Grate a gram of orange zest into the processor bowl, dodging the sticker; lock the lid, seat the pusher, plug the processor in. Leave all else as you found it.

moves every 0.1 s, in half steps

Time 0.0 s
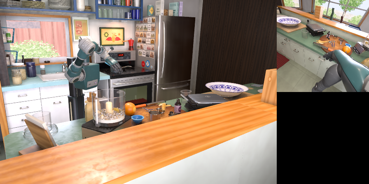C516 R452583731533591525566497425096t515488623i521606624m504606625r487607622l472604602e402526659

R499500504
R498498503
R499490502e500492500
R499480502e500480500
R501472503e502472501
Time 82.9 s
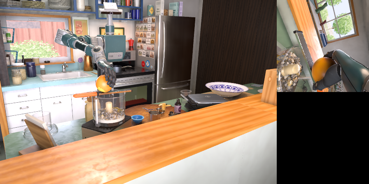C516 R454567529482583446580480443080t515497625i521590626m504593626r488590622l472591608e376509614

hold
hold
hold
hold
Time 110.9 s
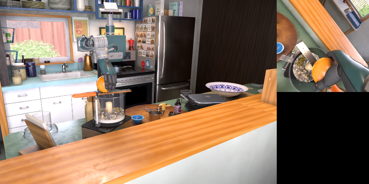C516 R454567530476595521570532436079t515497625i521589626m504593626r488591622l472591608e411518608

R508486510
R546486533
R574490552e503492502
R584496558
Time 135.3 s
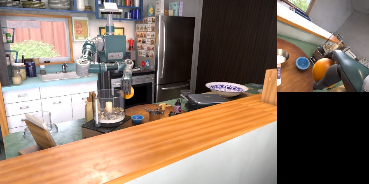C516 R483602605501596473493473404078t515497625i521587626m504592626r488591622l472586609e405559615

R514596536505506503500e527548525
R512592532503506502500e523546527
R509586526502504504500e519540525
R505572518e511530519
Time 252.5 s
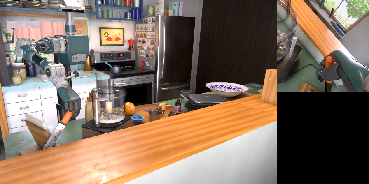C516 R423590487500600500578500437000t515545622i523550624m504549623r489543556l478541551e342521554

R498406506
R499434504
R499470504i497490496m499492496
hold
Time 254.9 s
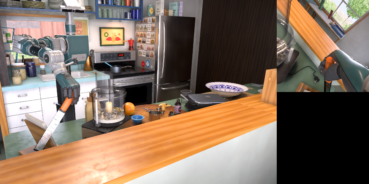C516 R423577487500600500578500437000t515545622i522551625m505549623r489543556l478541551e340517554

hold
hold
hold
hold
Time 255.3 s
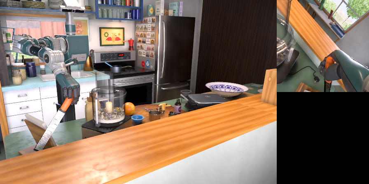C516 R423577487500600500578500437000t515545622i522551625m505549623r489543556l478541551e340517554

hold
hold
hold
hold
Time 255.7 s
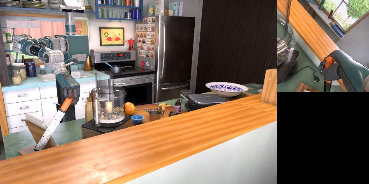C516 R423577487500600500578500437000t515545622i522551625m505549623r489543556l478541551e340517554

hold
hold
hold
hold
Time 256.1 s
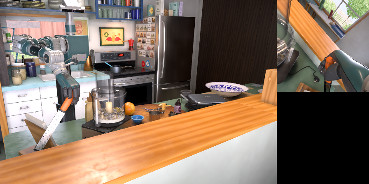C516 R423577487500600500578500437000t515545622i522551625m505549623r489543556l478541551e340517554

hold
hold
hold
hold
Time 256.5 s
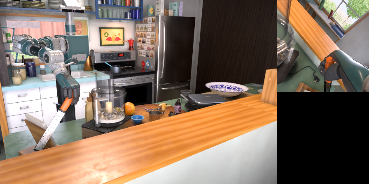C516 R423577487500600500578500437000t515545622i522551625m505549623r489543556l478541551e340517554

hold
hold
hold
hold
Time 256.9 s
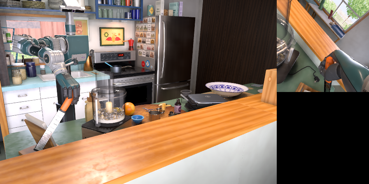C516 R423577487500600500578500437000t515545622i522551625m505549623r489543556l478541551e340517554

hold
hold
hold
hold
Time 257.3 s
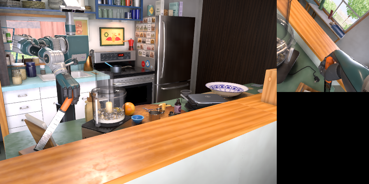C516 R423577487500600500578500437000t515545622i522551625m505549623r489543556l478541551e340517554

hold
hold
hold
hold
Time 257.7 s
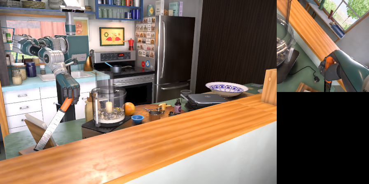C516 R423577487500600500578500437000t515545622i522551625m505549623r489543556l478541551e340517554

hold
hold
hold
hold
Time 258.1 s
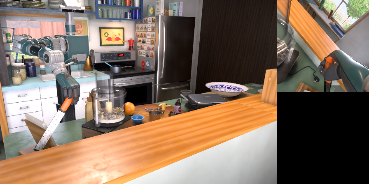C516 R423577487500600500578500437000t515545622i522551625m505549623r489543556l478541551e340517554

hold
hold
hold
hold
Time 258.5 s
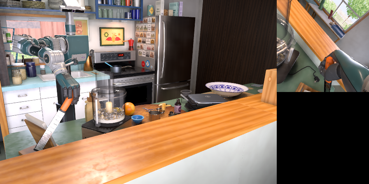C516 R423577487500600500578500437000t515545622i522551625m505549623r489543556l478541551e340517554

hold
hold
hold
hold
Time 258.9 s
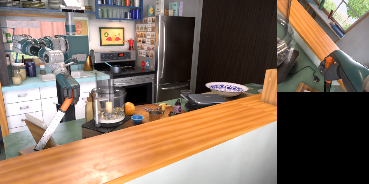C516 R423577487500600500578500437000t515545622i522551625m505549623r489543556l478541551e340517554

hold
hold
hold
hold
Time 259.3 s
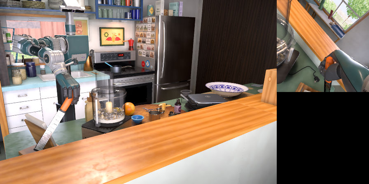C516 R423577487500600500578500437000t515545622i522551625m505549623r489543556l478541551e340517554

hold
hold
hold
hold
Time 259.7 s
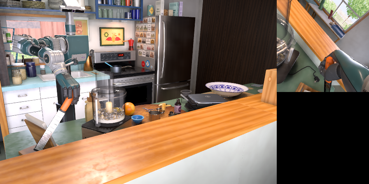C516 R423577487500600500578500437000t515545622i522551625m505549623r489543556l478541551e340517554

hold
hold
hold
hold
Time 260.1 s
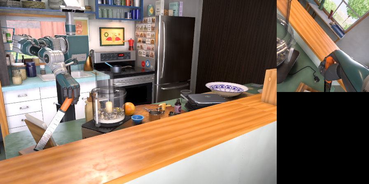C516 R423577487500600500578500437000t515545622i522551625m505549623r489543556l478541551e340517554

hold
hold
hold
hold
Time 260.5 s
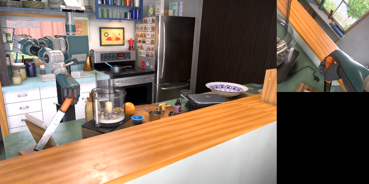C516 R423577487500600500578500437000t515545622i522551625m505549623r489543556l478541551e340517554

hold
hold
hold
hold
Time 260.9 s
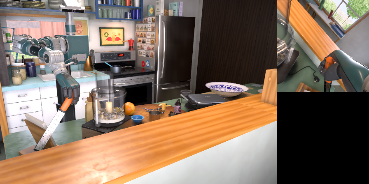C516 R423577487500600500578500437000t515545622i522551625m505549623r489543556l478541551e340517554

hold
hold
hold
hold
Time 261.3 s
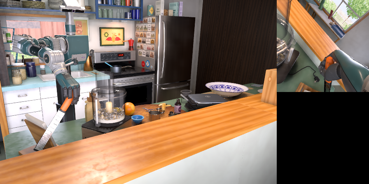C516 R423577487500600500578500437000t515545622i522551625m505549623r489543556l478541551e340517554

hold
hold
hold
hold
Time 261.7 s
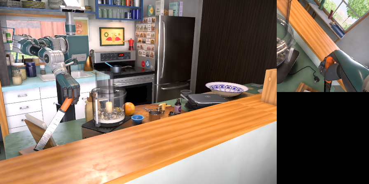C516 R423577487500600500578500437000t515545622i522551625m505549623r489543556l478541551e340517554

hold
hold
hold
hold
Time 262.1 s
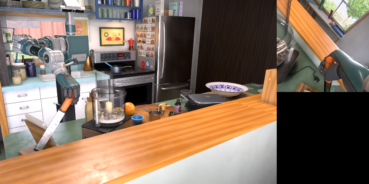C516 R423577487500600500578500437000t515545622i522551625m505549623r489543556l478541551e340517554

hold
hold
hold
hold
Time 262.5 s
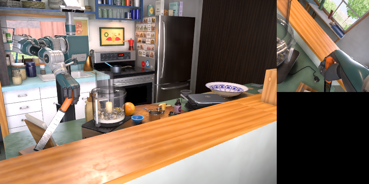C516 R423577487500600500578500437000t515545622i522551625m505549623r489543556l478541551e340517554

hold
hold
hold
hold
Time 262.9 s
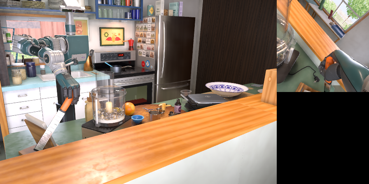C516 R423577487500600500578500437000t515545622i522551625m505549623r489543556l478541551e340517554

hold
hold
hold
hold
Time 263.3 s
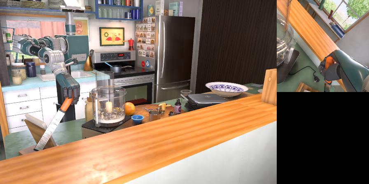C516 R423577487500600500578500437000t515545622i522551625m505549623r489543556l478541551e340517554

hold
hold
hold
hold
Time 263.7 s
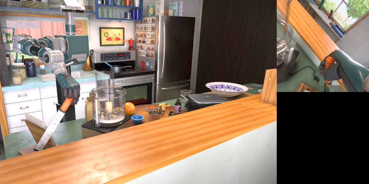C516 R423577487500600500578500437000t515545622i522551625m505549623r489543556l478541551e340517554

hold
hold
hold
hold
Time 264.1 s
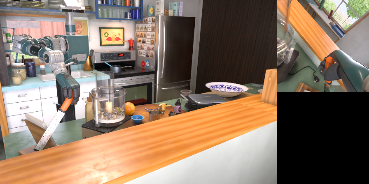C516 R423577487500600500578500437000t515545622i522551625m505549623r489543556l478541551e340517554

hold
hold
hold
hold
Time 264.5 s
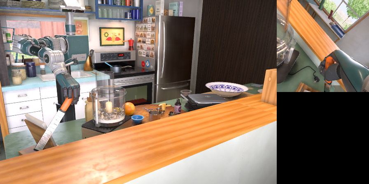C516 R423577487500600500578500437000t515545622i522551625m505549623r489543556l478541551e340517554

hold
hold
hold
hold
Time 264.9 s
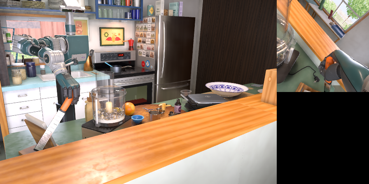C516 R423577487500600500578500437000t515545622i522551625m505549623r489543556l478541551e340517554

hold
hold
hold
hold
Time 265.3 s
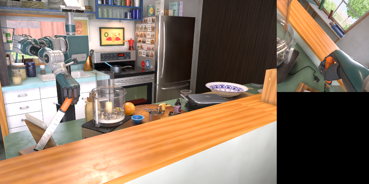C516 R423577487500600500578500437000t515545622i522551625m505549623r489543556l478541551e340517554

hold
hold
hold
hold
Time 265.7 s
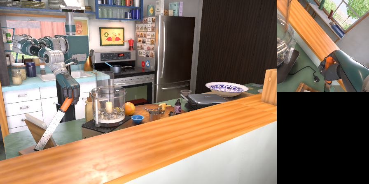C516 R423577487500600500578500437000t515545622i522551625m505549623r489543556l478541551e340517554

hold
hold
hold
hold
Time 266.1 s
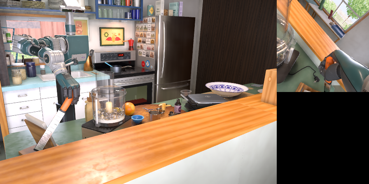C516 R423577487500600500578500437000t515545622i522551625m505549623r489543556l478541551e340517554

hold
hold
hold
hold
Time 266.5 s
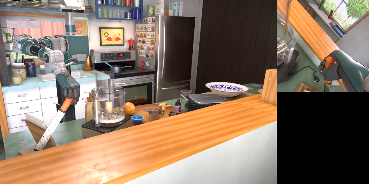C516 R423577487500600500578500437000t515545622i522551625m505549623r489543556l478541551e340517554

hold
hold
hold
hold
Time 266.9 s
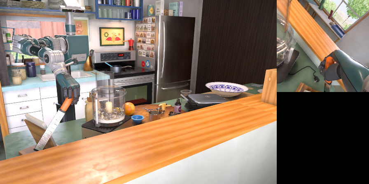C516 R423577487500600500578500437000t515545622i522551625m505549623r489543556l478541551e340517554

hold
hold
hold
hold
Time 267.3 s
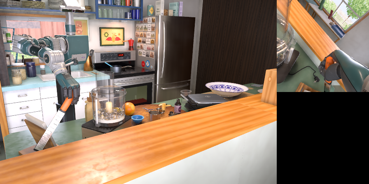C516 R423577487500600500578500437000t515545622i522551625m505549623r489543556l478541551e340517554

hold
hold
hold
hold
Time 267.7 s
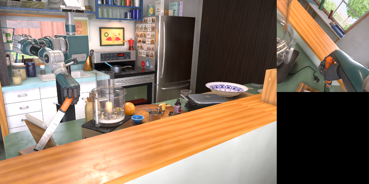C516 R423577487500600500578500437000t515545622i522551625m505549623r489543556l478541551e340517554

hold
hold
hold
hold
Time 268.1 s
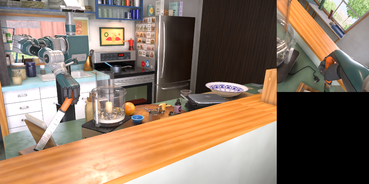C516 R423577487500600500578500437000t515545622i522551625m505549623r489543556l478541551e340517554

hold
hold
hold
R508486498
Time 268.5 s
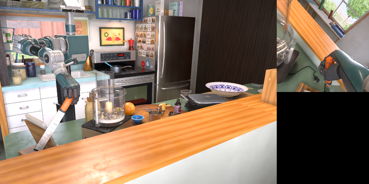C516 R423577487500600500578500437000t515545622i522551625m505549623r489543556l478541551e340517554

R516474491
R520466492495500504500e534488499
R516460494490500508500e531478501
R510456499485500512500
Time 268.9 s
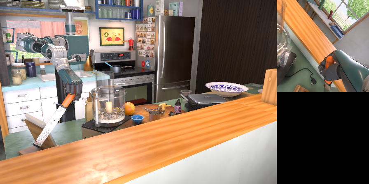C516 R427571484497600497578500438000t515545622i522551625m505548623r489543556l478541551e345513554

R504454505480500516500
R501454510479500517500
R499454512479500517500
R498456518478500519500
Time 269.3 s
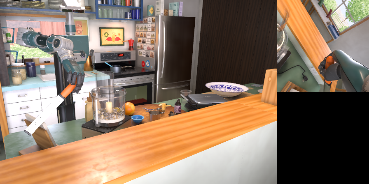C516 R427562484487598484578500437000t515545622i522551625m505548623r489543556l478541551e346507555

R492458526478500519500
R482466541480500516500e473488504
R472476553485500512500
R463490559493500507500
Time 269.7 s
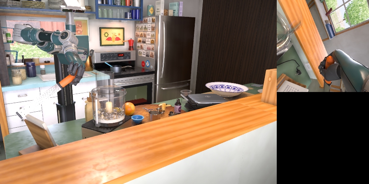C516 R423554491475591468578499437000t515545622i522551625m505548623r489543556l478541551e340503556

R461502563498500503500
R461508565
R461506565
R462506564
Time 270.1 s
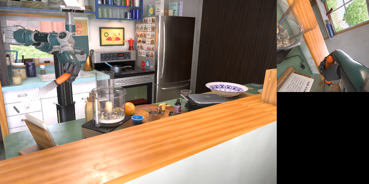C516 R414555504474591467578499437000t515545622i522551625m505548623r489543556l478541551e327506558

R462506564e452514511
R462508564e453514512
R462508564e456520512
R463512562e456524512
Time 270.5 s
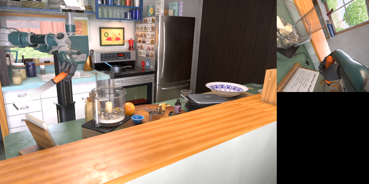C516 R406557518474591467578499437000t515545622i522551625m505548623r489543556l478541551e317510560

R463516562
R467522560
R468526558
R471532555
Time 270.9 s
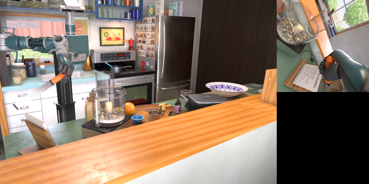C516 R398561530474591467578499437000t515545622i522551625m505548623r489543556l478541551e309516563

R473536552
R476542547
R480544544
R483548539
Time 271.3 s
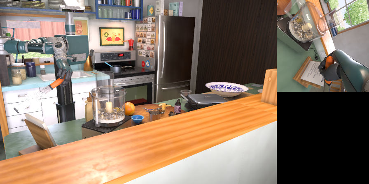C516 R393571540474591467578500437000t515545622i522551625m505548623r489543556l478541551e304521565

R486552536
R488554533
R490554529
R491556528
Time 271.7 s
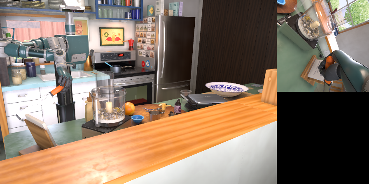C516 R390581545474591467578500437000t515545622i522551625m505548623r489543556l478541551e303523566

R492556526e501514498
R494556527
R492554526502500501500
R492554526
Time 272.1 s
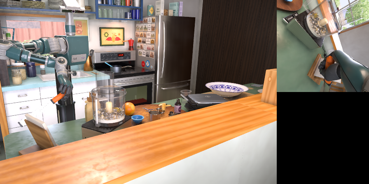C516 R389595551473591467578500437000t515545622i522551625m505548623r489543556l478541551e305525564

R492556526
R492556526
R492552526
R496532517
